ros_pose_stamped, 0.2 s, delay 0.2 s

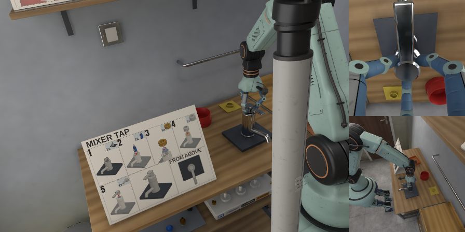R 447 -117 161, -3 0 -100, 54 84 -2, 33, tips 0 -25 145, 22 13 146, -21 12 146. Base. Camera -293 495 777, 78 -28 -56, -41 -91 -11
pose: {position: {x: 0.4474, y: -0.1175, z: 0.1605}, orientation: {x: -0.281, y: -0.960, z: 0.005, w: 0.013}}
gripper: {position: 0.0333}
thumb: {thumb_x: 0.0000, thumb_y: -0.0248, thumb_z: 0.1455}
index: {index_x: 0.0218, index_y: 0.0129, index_z: 0.1457}
middle: {middle_x: -0.0208, middle_y: 0.0116, middle_z: 0.1456}
base: {forward: 0.0000, left: 0.0000, turn_left: 0.000}

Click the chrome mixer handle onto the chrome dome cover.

pose: {position: {x: 0.4464, y: -0.1171, z: 0.1615}, orientation: {x: -0.280, y: -0.960, z: 0.005, w: 0.013}}
gripper: {position: 0.0341}
thumb: {thumb_x: 0.0000, thumb_y: -0.0269, thumb_z: 0.1455}
index: {index_x: 0.0239, index_y: 0.0140, index_z: 0.1457}
middle: {middle_x: -0.0229, middle_y: 0.0126, middle_z: 0.1457}
